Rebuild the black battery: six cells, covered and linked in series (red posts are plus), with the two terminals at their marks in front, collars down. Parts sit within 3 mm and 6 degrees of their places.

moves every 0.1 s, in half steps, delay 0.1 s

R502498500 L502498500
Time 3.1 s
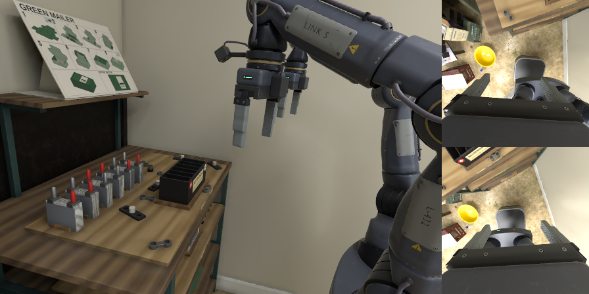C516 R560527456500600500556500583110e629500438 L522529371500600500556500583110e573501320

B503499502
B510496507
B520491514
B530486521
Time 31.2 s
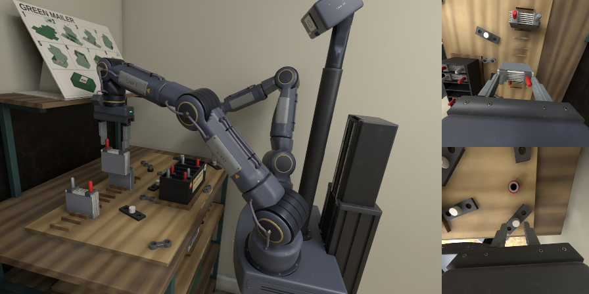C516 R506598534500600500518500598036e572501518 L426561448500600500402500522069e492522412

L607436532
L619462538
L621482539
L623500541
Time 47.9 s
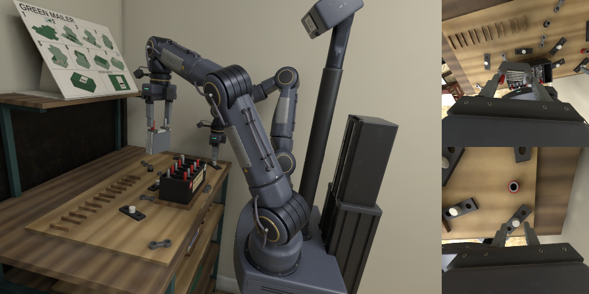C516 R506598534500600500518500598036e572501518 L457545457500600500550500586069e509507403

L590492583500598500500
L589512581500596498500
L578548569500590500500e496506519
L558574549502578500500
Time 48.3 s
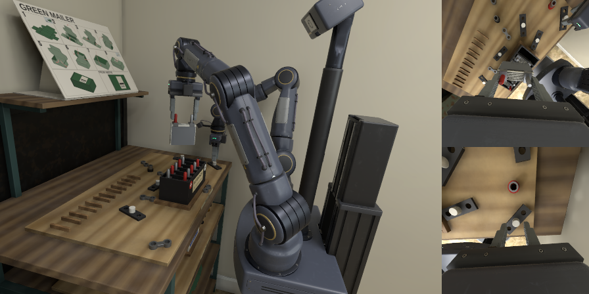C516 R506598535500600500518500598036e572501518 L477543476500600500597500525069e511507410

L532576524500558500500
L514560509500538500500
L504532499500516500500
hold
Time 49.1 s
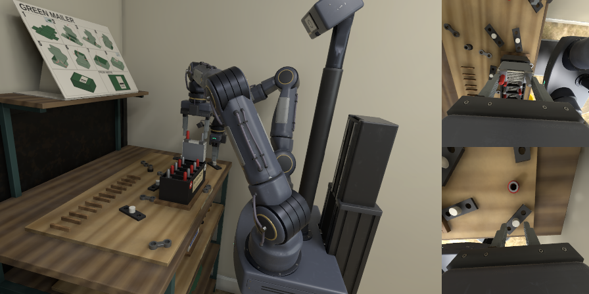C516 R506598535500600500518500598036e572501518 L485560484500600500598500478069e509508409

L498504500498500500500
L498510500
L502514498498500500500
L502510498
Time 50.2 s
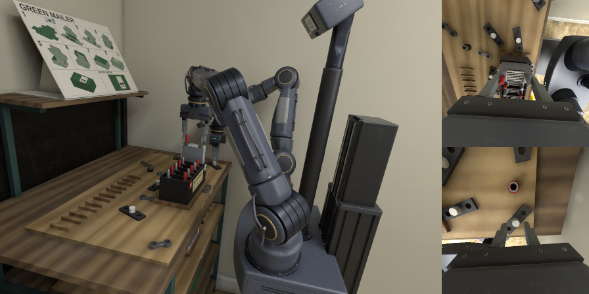C516 R506598535500600500518500598036e572501518 L484563484500600498598500479069e508509411

hold
hold
L503516497
L503540497
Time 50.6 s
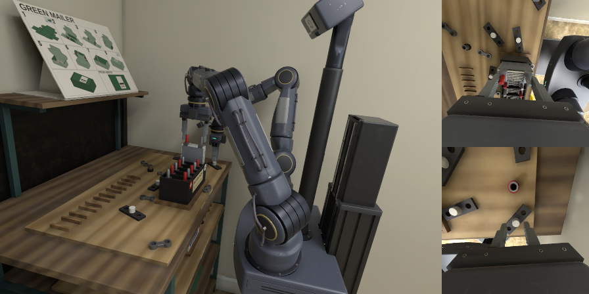C516 R506598535500600500518500598036e572501518 L484563484500600499598500479069e508509410

L501562496
L502568498
L502562498
L502544498
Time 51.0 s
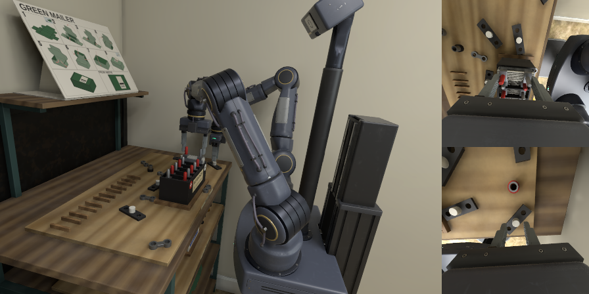C516 R506598535500600500518500598036e572501518 L484577484500600499598500479069e506510410

L502526498
L502514498500500500510
L502504498500500500508
hold
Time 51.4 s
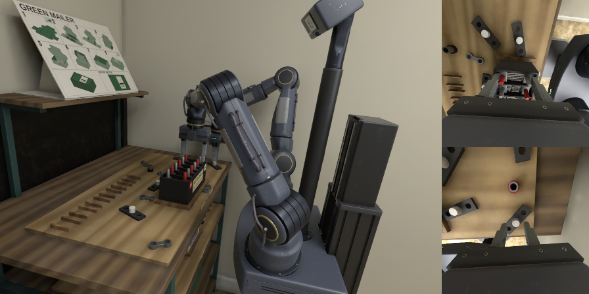C516 R506598535500600500518500598036e572501518 L484583484500600499598500479069e505511410

hold
hold
hold
hold
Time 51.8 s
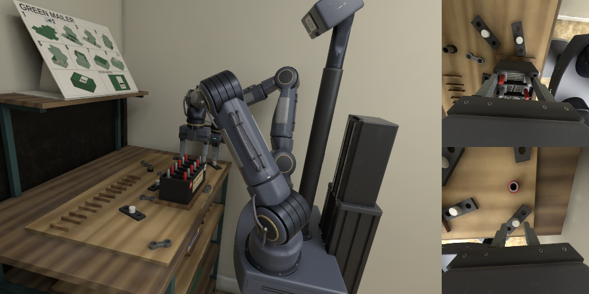C516 R506598535500600500518500598036e572501518 L484583484500600498598500479077e505511411

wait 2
R500514500500502500500
R500528500
R502530500
R502520500500500502473
R502512500
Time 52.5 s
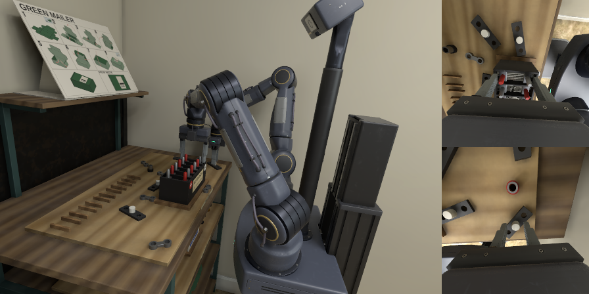C516 R506603535500600500519500598036e568500518 L484583484500600498598500479077e505511411

R502504498500500500500
hold
hold
hold
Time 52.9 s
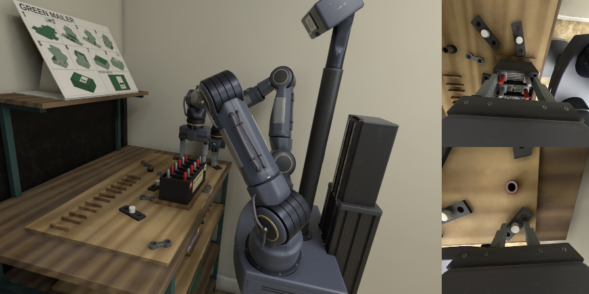C516 R506605535500600500519500598036e567501518 L484583484500600498598500478077e505511411

hold
hold
hold
hold
hold
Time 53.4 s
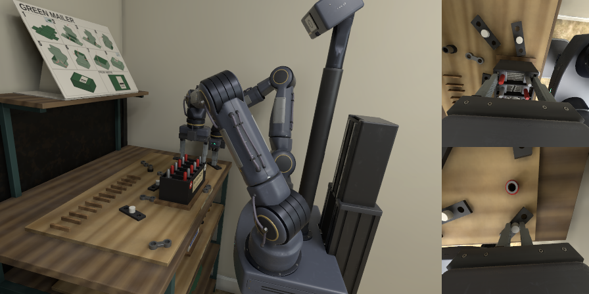C516 R506605535500600500519500598017e567501518 L484583484500600498598500478077e505511411

hold
L502496498
L502486498
L497472497502502500500
L489458496502506500500
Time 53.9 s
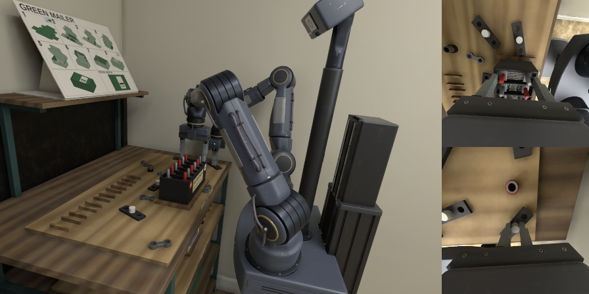C516 R506605535500600500519500598017e567501518 L484582484500600498598500479077e505511410

R501494496 L477450491504510499500
R497476486500494500500 L457454483506518499500
R490456472500488500500 L438466470508524498460
R478436443500476500500 L422484462509528496460
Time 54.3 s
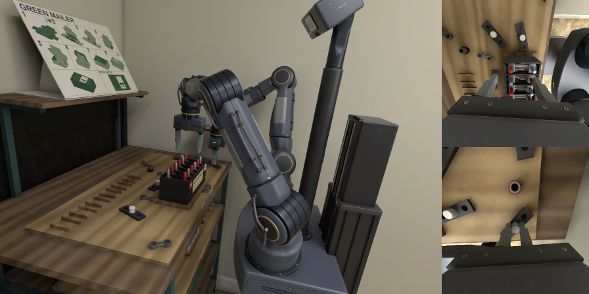C516 R505602533500600500516500599017e568500518 L477573482501600502595500469077e505511408

R466426417500464500500 L417502455513530495460
R460420398500454500500 L414520451515532493500
R458424392500450500500 L420532454515534493461
R455426387500448500500 L430548460516536490500
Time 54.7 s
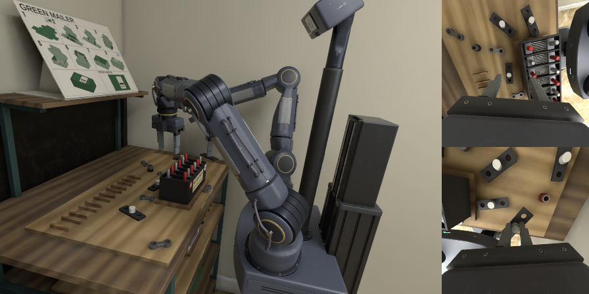C516 R498587516500600500490500599017e572500518 L460574473506599510586500449053e498514400

R455434387500450500500 L446558467516536488500
R455442387498454500500 L467566479516536488500
R457454395498460500500e447494464 L490566494516532488500
R468480417498470500500 L511558506512524489500
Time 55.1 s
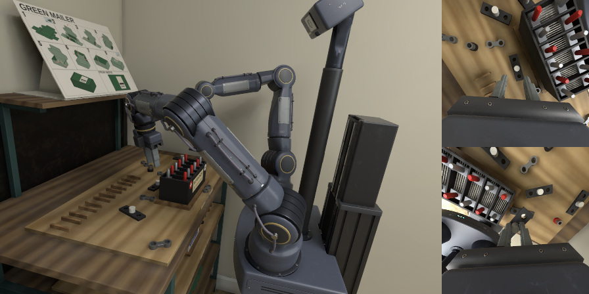C516 R488574494500600500457500590017e564499514 L450586467518597518570500429036e488523395

R480502443500482500500 L521550512508518490500
R493510475500492500500 L524536515505512493500
L517528513503506497500
L511516506
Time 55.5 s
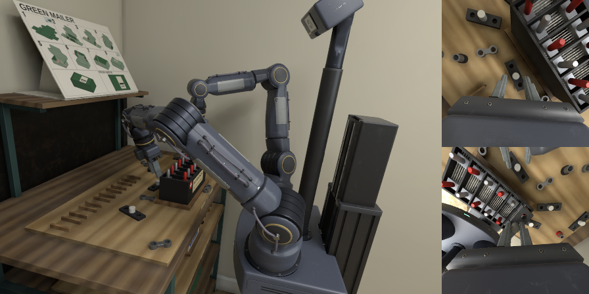C516 R484574484500600500447500585017e557499509 L453595469526594521562500421036e483528394

hold
hold
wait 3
R502500502
L500498502
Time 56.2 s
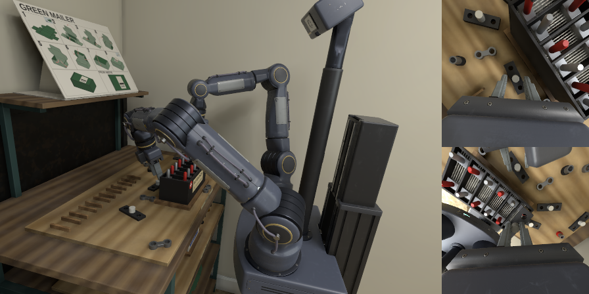C516 R484574484500600500446500584017e557499509 L454598470526594521561500421036e483529394

hold
L502500500
hold
L502500498
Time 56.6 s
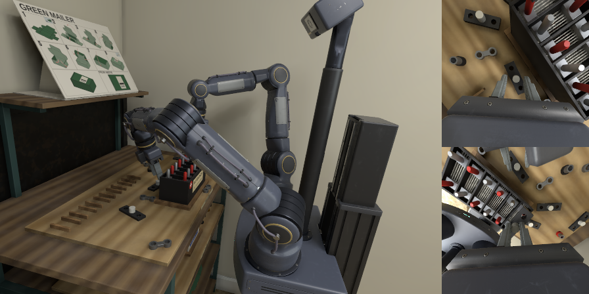C516 R484574484500600500447500584017e557499509 L454598471527594521561500421036e482529394

R500502498 L504514499
R500508498500502500500 L506528499500500498500
R500518500 L505530497
R502526500 L502522498
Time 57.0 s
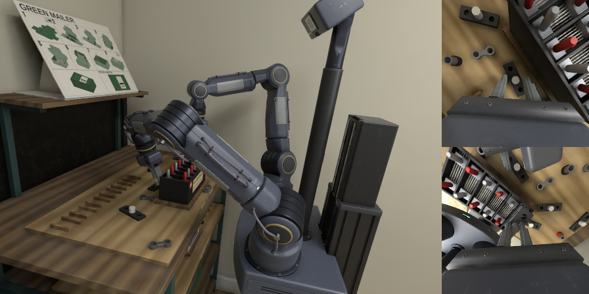C516 R484575484500600500447500585017e557499509 L455601470527594521561500421036e482530394

R502528500 L502512500
R502528500
R502524500
R502520500
